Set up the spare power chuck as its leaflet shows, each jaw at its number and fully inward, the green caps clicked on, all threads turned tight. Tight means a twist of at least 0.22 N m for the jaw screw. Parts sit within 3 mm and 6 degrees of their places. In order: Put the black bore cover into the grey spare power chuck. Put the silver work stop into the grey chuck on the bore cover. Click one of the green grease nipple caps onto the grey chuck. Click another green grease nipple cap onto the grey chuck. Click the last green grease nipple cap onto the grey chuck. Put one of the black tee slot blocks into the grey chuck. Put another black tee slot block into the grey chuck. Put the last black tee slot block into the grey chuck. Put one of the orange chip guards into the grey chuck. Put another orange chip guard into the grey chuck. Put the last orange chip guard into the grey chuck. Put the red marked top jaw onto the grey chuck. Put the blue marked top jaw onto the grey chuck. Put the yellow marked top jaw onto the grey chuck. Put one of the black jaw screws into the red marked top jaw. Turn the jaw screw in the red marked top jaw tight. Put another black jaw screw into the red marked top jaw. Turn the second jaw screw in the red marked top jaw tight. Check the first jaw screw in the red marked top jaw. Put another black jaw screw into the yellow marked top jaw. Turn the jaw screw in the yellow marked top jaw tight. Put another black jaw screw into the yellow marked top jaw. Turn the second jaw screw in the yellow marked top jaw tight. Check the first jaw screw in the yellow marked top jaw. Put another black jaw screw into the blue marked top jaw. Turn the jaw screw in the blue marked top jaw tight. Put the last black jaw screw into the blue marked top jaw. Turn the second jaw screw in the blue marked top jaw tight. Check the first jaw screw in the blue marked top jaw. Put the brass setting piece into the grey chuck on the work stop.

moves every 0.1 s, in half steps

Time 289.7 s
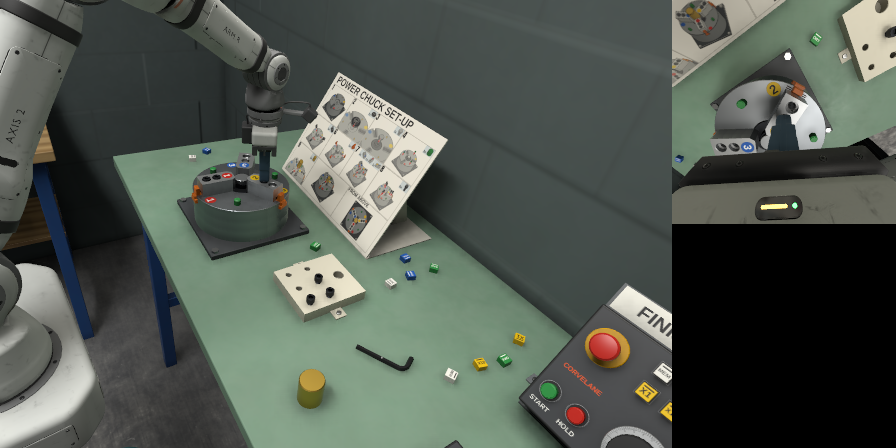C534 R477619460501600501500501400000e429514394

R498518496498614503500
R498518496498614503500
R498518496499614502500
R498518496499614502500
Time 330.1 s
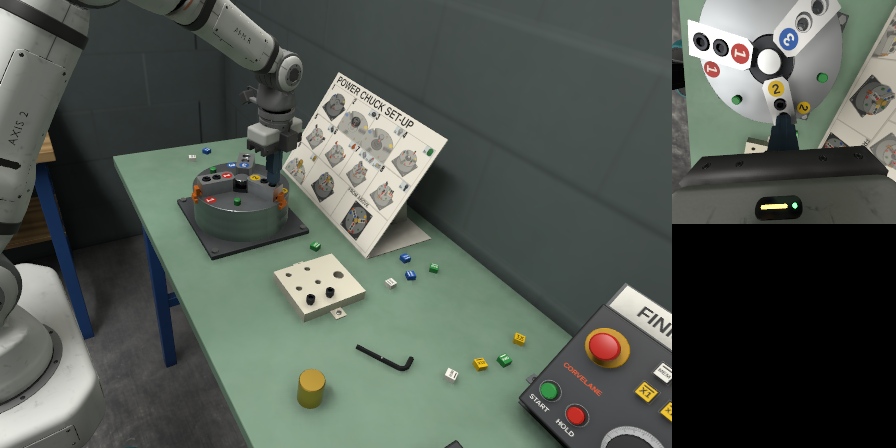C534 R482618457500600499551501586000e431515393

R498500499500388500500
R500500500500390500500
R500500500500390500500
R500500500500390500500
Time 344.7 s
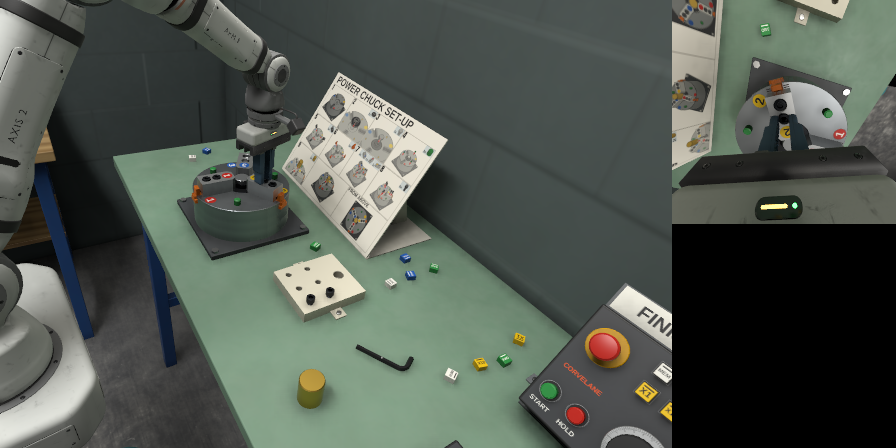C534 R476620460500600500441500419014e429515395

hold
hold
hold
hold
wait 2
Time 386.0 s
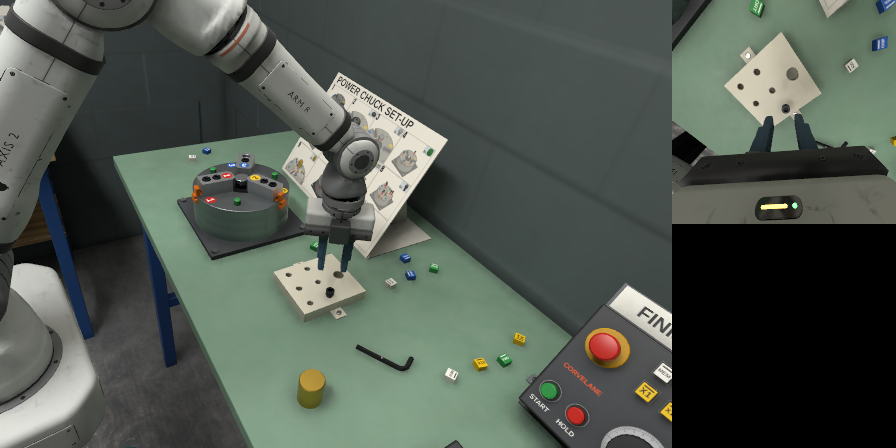C534 R514631404499600500600501502030e446514373

R505550491498488499500
R500526500
R499508502
hold
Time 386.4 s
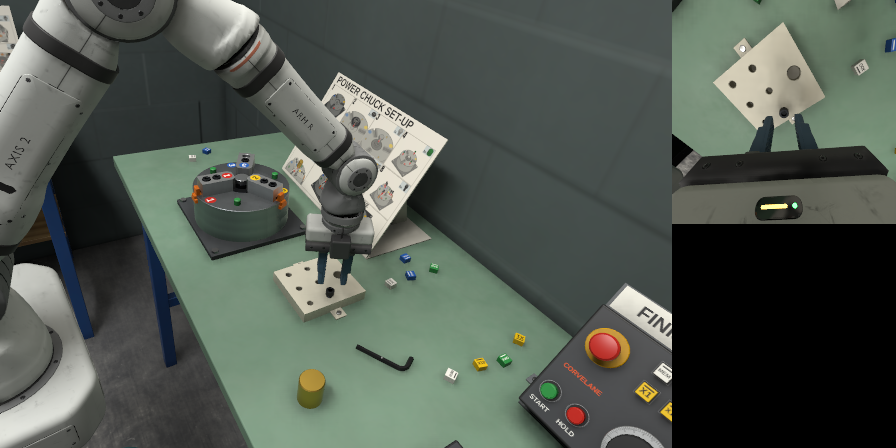C534 R514636403500600500600500505030e450517374

hold
hold
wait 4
R500516500
R500530500
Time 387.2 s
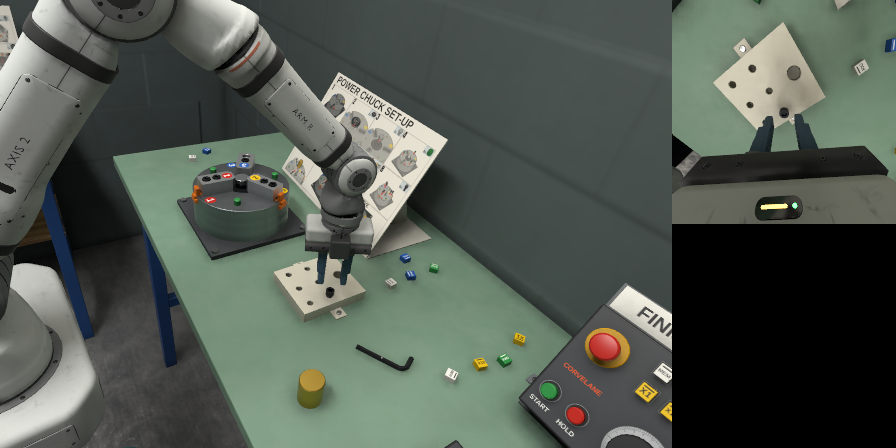C534 R514637403500600500600500505030e450517375

R502534501
R500526500
R500514500
hold
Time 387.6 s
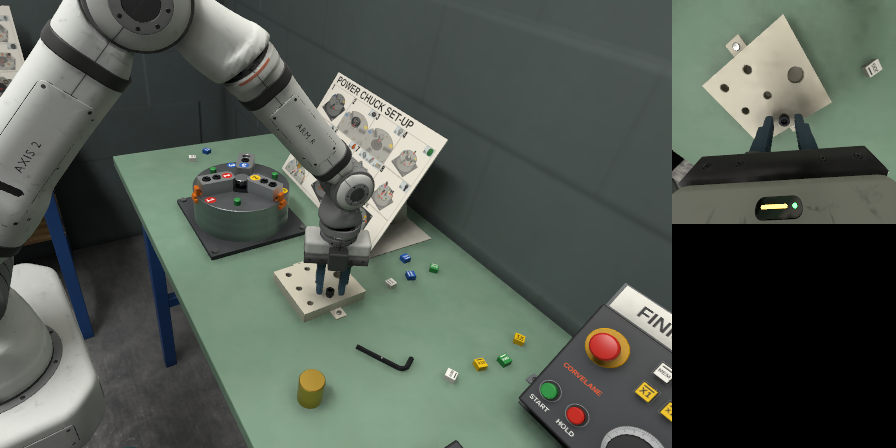C534 R514642403500600500600500505030e453520376

hold
hold
R500500500500500500470
hold
hold
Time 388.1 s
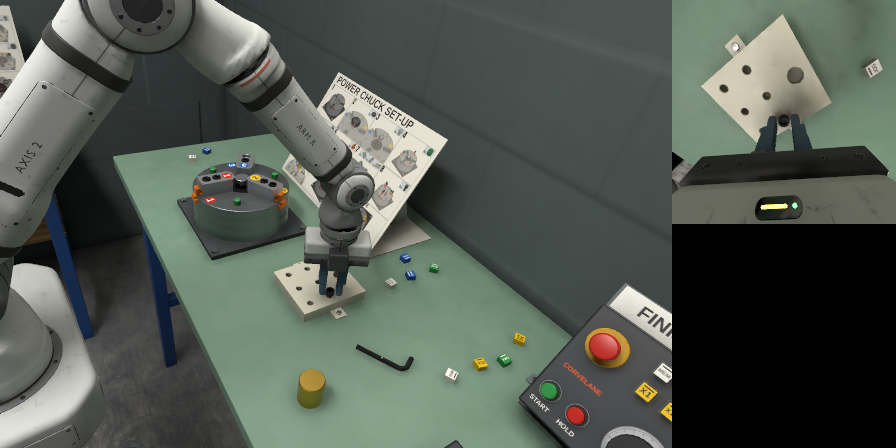C534 R515643403500600500600500505015e453520376

hold
hold
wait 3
R498472499500498500500
R499442502500494500500
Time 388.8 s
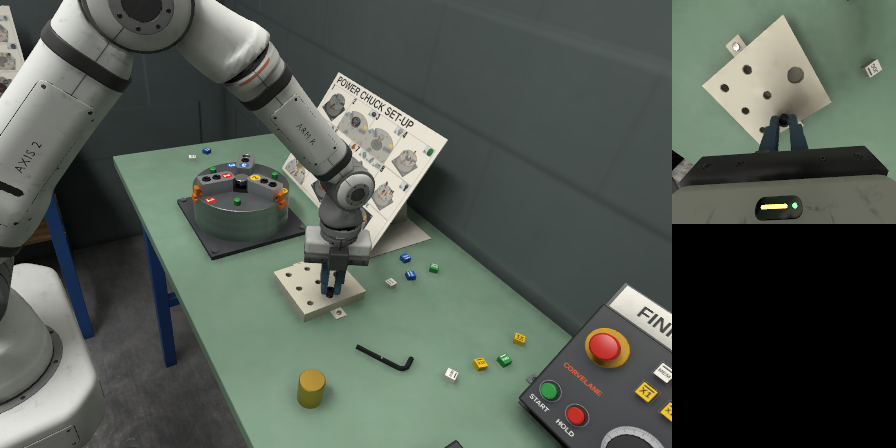C534 R515641403500600499600500505013e452519376

R493416509500480500500
R486404522500464500500
R472408542500450500500
R459422562500440500500
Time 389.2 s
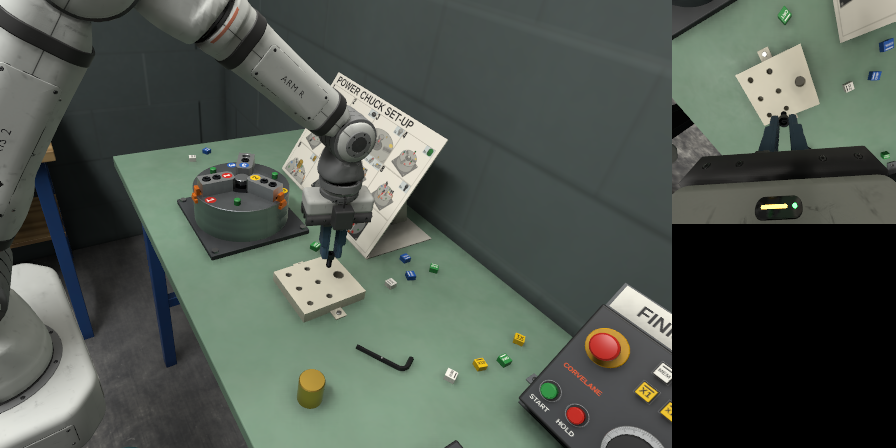C534 R511621408500600500595500530013e442512373

R449446582500432500500
R443466592502428501500
R440478596500424503500
R440482596500420500500
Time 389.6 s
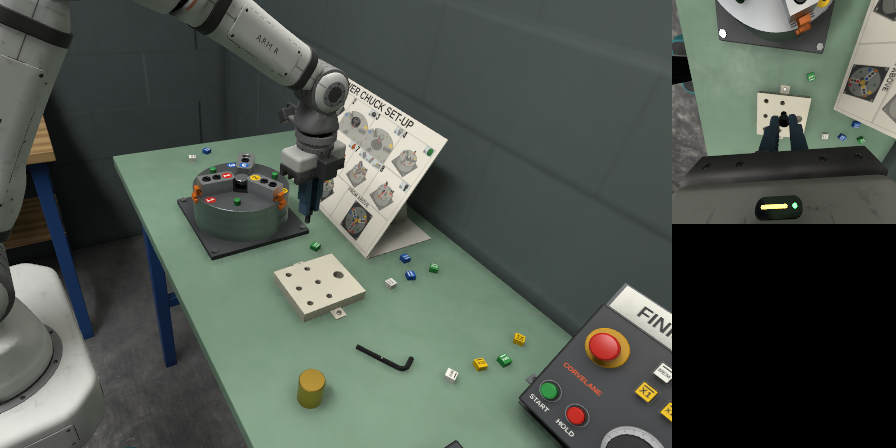C534 R499613427500600500566500575013e434510378

R440482596500418500500
R440482596502418501500
R440484596502418501500
R439484597502418501500
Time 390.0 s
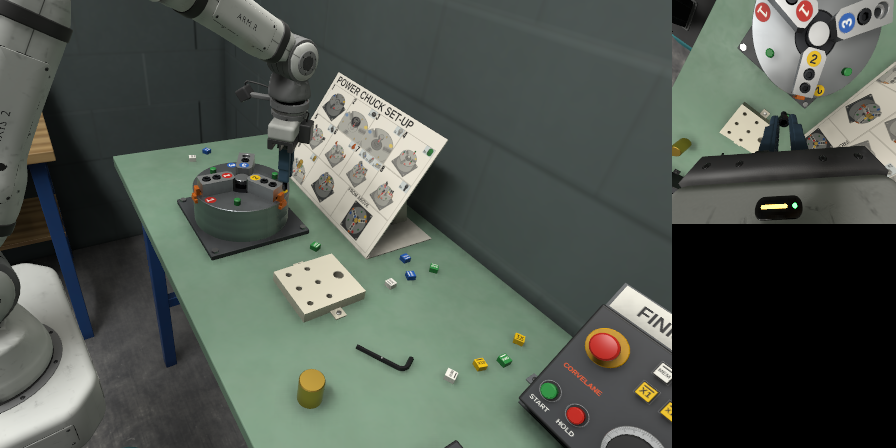C534 R487609448500600500510500600013e430511386

R438482596500420500500
R439482594500424500500
R440484596502430501500
R442486594502436501500
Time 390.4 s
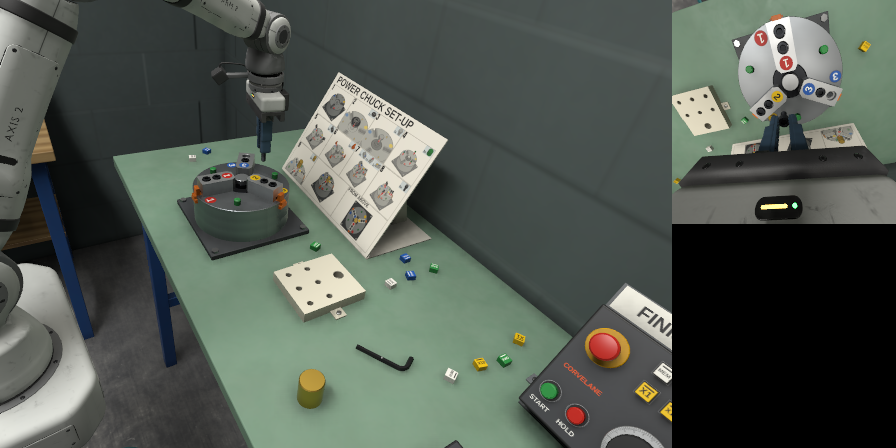C534 R473605470500600500454500589013e427515396

R444498588500444500500
R451512576500454500500
R470530548502470501500
R490538520502484501500
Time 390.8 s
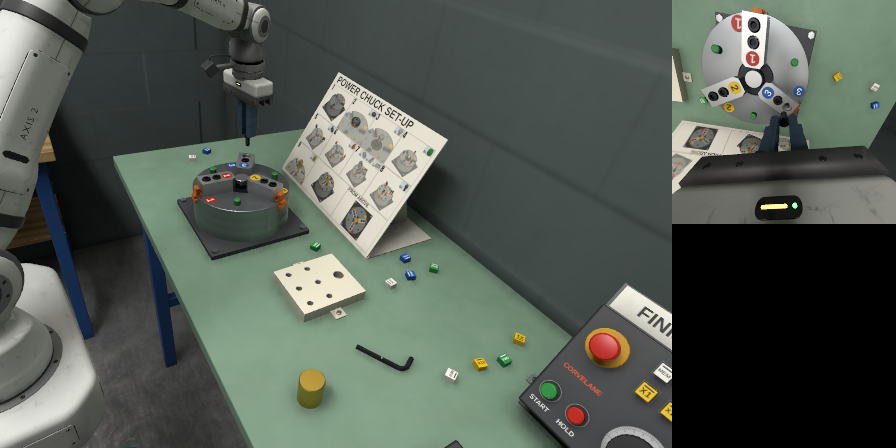C534 R464608485500600499426500568013e425520406

R498526503502492501500
hold
hold
R501498498
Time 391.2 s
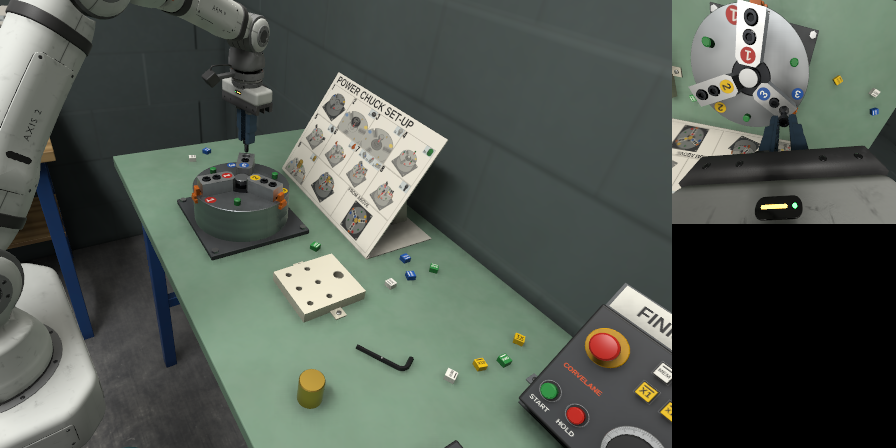C534 R463611486499600500424500565013e425521407

hold
hold
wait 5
R500516500
R500528500
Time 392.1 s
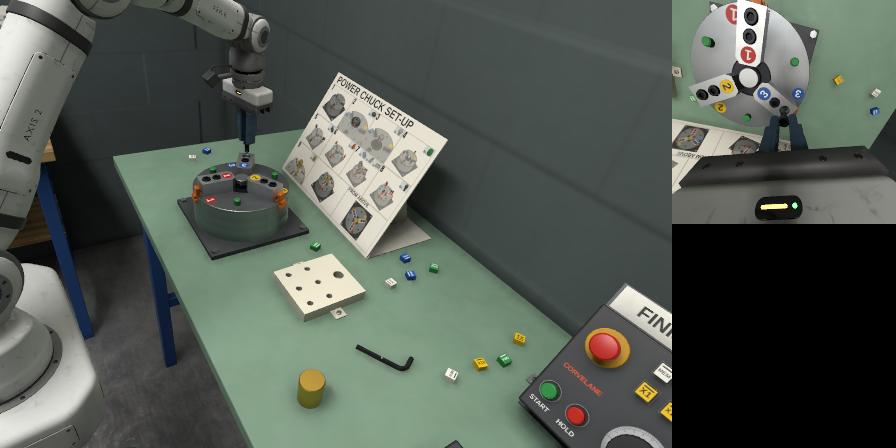C534 R463612486499600500424500565013e425521408

R500522500
R500506500501500498500
hold
hold
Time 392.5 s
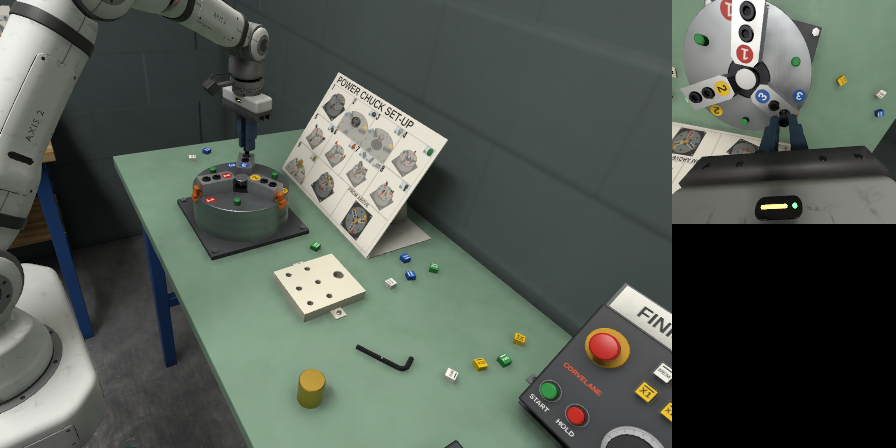C534 R463615486500600500424500565013e426522408

hold
R500502500
R500506500
R500510500
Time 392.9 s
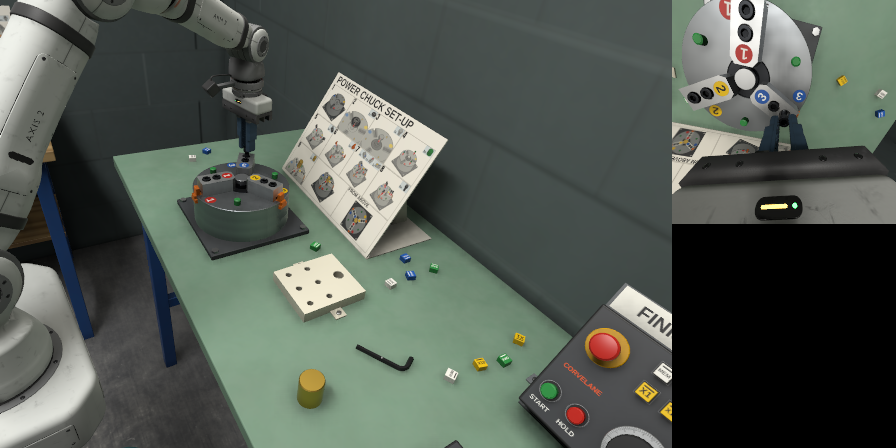C534 R463616486500600500424500565013e426522408

R500510500
R500510500
R500508500
R500508500
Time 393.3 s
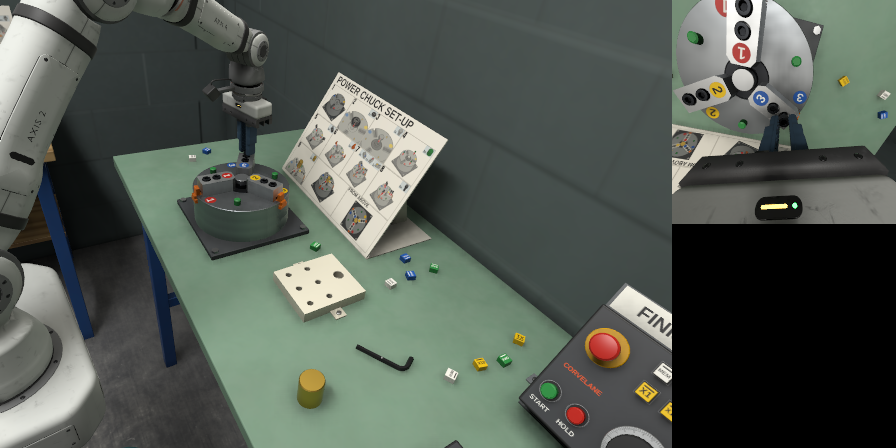C534 R463618486500600500424500565013e426523409

R500508500
R500510500
R500510500
R500500500
hold
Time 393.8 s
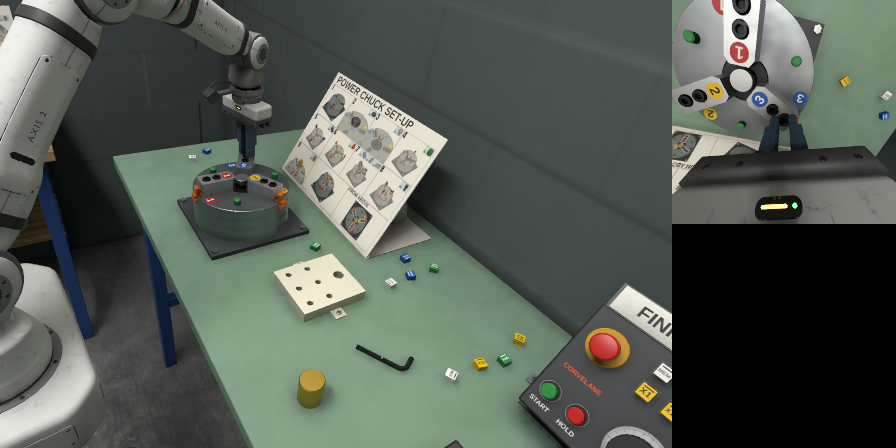C534 R463619486500600500424500565013e426523409

hold
hold
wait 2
R498500499500550500500
R498500499500600500500
